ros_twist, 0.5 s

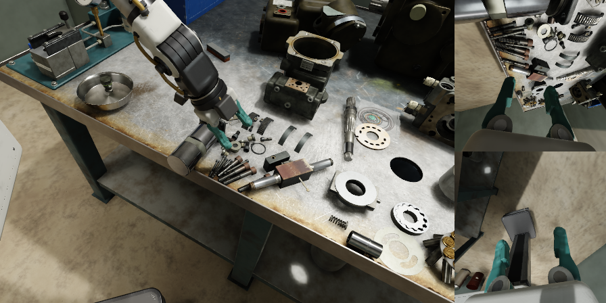R 398 -264 328, 0 0 -100, 0 -100 0, 72. L 464 261 132, 50 -19 -85, 80 48 36, 47. Camera 324 -104 530, 21 61 -76, 96 -27 5

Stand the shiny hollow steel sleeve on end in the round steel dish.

right_twist: {linear: {x: 0.000, y: 0.000, z: 0.000}, angular: {x: 0.00, y: 0.00, z: 0.00}}
right_gripper: {position: 0.072}
left_twist: {linear: {x: 0.145, y: -0.184, z: -0.006}, angular: {x: -0.59, y: -0.09, z: 0.27}}
left_gripper: {position: 0.047}
